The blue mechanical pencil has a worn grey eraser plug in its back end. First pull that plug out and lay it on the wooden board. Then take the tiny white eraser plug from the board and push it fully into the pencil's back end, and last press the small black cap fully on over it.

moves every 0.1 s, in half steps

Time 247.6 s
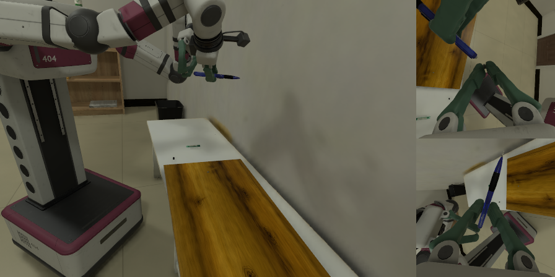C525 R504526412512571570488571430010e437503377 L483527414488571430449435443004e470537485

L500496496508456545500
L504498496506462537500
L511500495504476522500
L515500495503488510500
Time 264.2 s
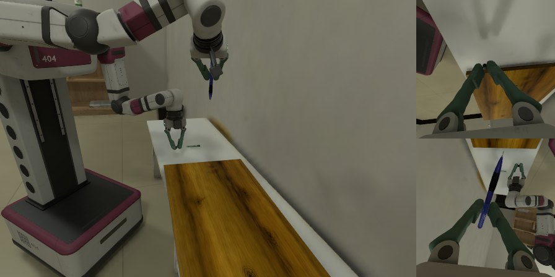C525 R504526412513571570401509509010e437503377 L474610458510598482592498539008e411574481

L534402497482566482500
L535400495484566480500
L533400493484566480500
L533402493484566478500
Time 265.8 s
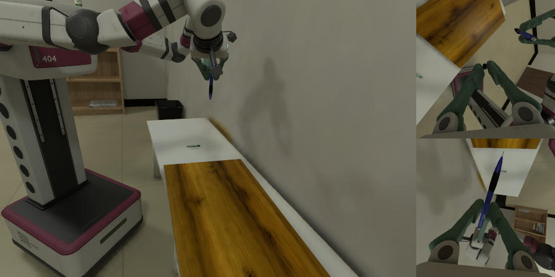C525 R504526412513571570401509509010e437503377 L500524442494576436489436424008e467519513

L513428431491542473500
L511438431492538475500
L506464442494526481500
L502492456497514490500
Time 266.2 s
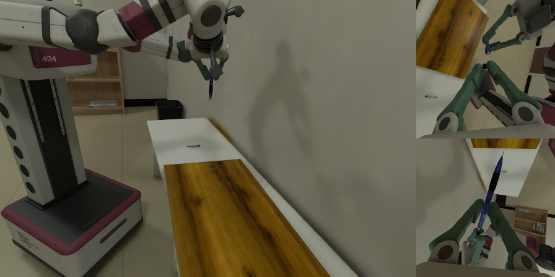C525 R504526411513571570401509509010e437503377 L502512427489574434457437436008e476516493

L501508472498506496500
R500498500 L502512482
L501508492
hold
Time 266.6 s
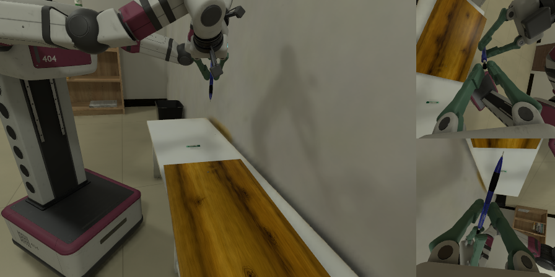C525 R504526411513571570401509509010e437503377 L502513423489574434454437437008e477519487

hold
hold
L500500500499508492500
L500500500500518480500
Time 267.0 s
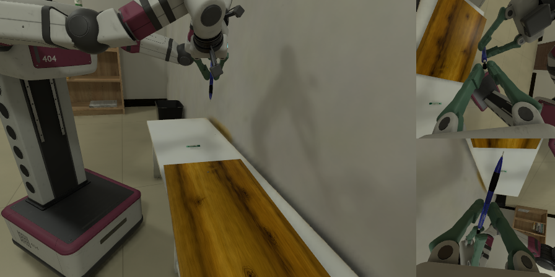C525 R504526412513571570401509509010e437503377 L502514423489574434449439440008e477519488

L502502500501528470500
L502502500500536464500
L502500502499532468500
L500500502500522478500
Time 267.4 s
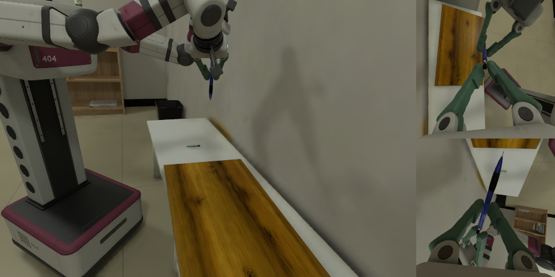C525 R504526411513571570401509509010e437503377 L503514423492576436423455455008e477519486

L500500500501512488500
hold
hold
hold
L498502498
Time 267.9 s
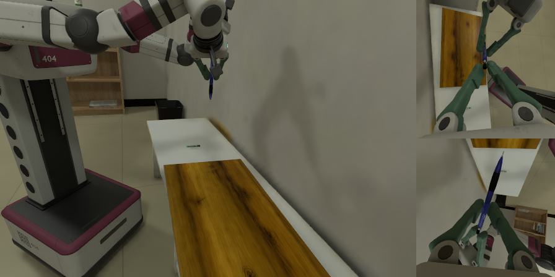C525 R504526411513571570401509509010e437503377 L503514423493577437420457458008e477519486

L499504494
L499504494
L500502498
hold
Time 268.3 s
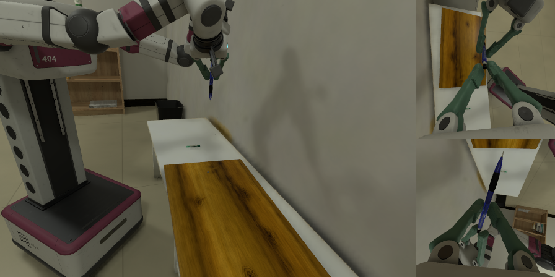C525 R504526411513571570401509509010e437503377 L503515422493577437420457457008e477520485

hold
L500500498
L498502496
L498504496
L500504498
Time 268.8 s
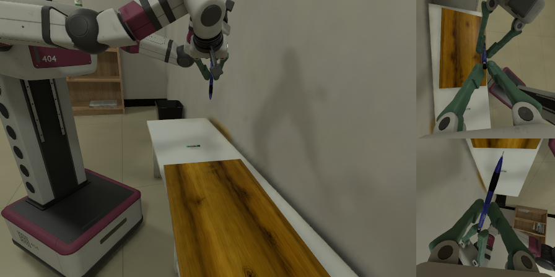C525 R504526411513571570401509509010e437503377 L503515422493577437420457457008e477520484

L500502498
hold
hold
hold
L498502498
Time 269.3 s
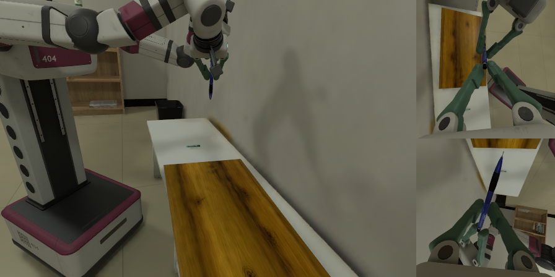C525 R504526411513571570401509509010e437503377 L503516422493577437420457457008e477521484

hold
L500502498
L500502496
L500502496
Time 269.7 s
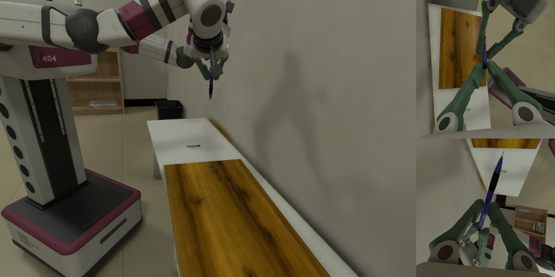C525 R504526411513571570401509509010e437503377 L503516421493577437420457457008e477521483

hold
hold
L498502498
L498504496
L499506494
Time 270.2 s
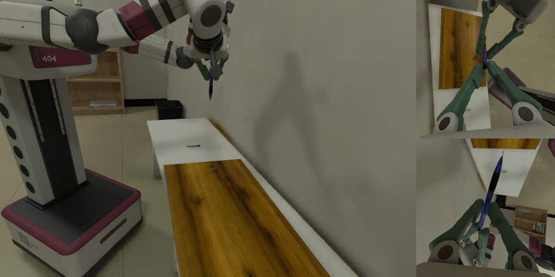C525 R504526411513571569401509509010e437503377 L503516421493577437420457457008e477521483

L499506494
R500498504 L499506494
L499506494
hold
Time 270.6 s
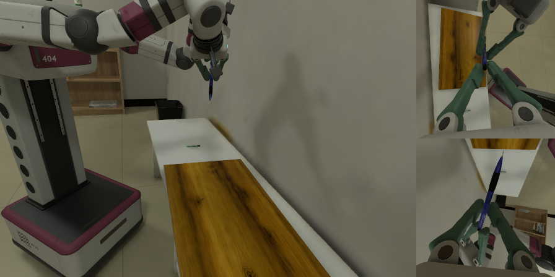C525 R504527411513571569401509509010e437503377 L503517420493577437420457457008e477522482

hold
hold
L500500502
L499496506
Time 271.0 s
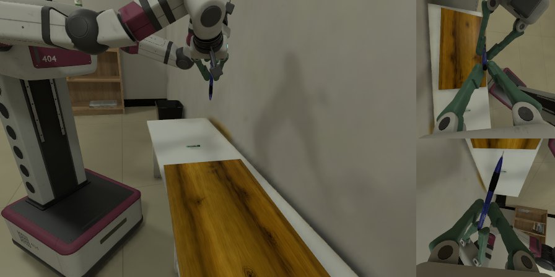C525 R504526411513571570401509509010e437503377 L503517420493577437420457457007e477522483

L500496504
hold
hold
L498498500500500500515
hold
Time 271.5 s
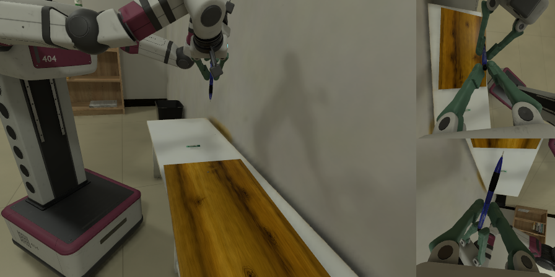C525 R504526412513571570401509509010e437503377 L503516421493577437420457457007e477522483

L500500500
L500500500
hold
hold
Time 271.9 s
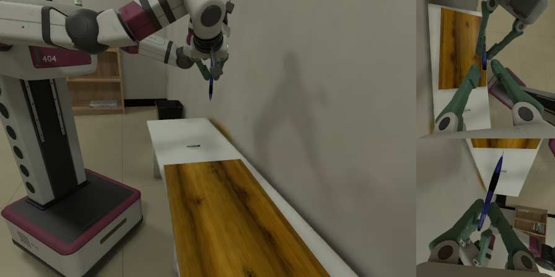C525 R504526411513571570401509509010e437503377 L503516421493577437420457457023e477522483

hold
hold
L500498502499494506500
L500494504499488512500
L501490506500480520500
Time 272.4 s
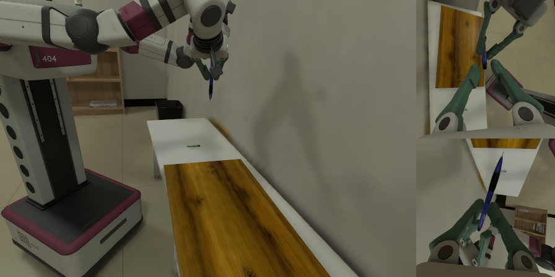C525 R504526411513571570401509509010e437503377 L503516421492576436424454454023e477521484

L501488508502476524500
L499490506500480522500
L500492504498486516500
L500496502499492508500
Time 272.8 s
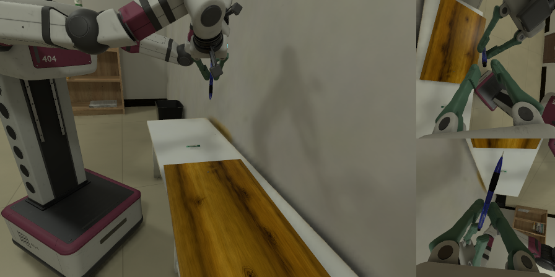C525 R504526412513571570401509509010e437503377 L503514422490575435440443444023e477519486

hold
hold
L500500500500500500478
hold
hold
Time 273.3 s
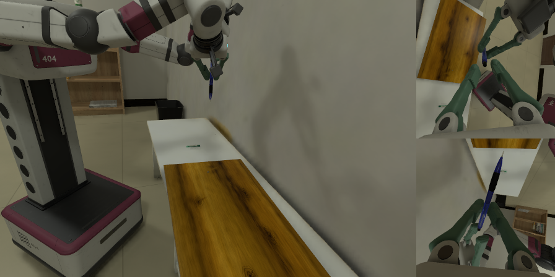C525 R504526412513571570401509509010e437503377 L503514422490575434442442443023e477519486

hold
hold
hold
hold
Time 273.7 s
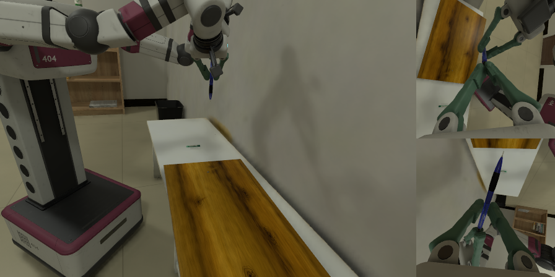C525 R504526411513571570401509509010e437503377 L503514422490575434442442443000e477519486

hold
hold
hold
L498500498
L498502496
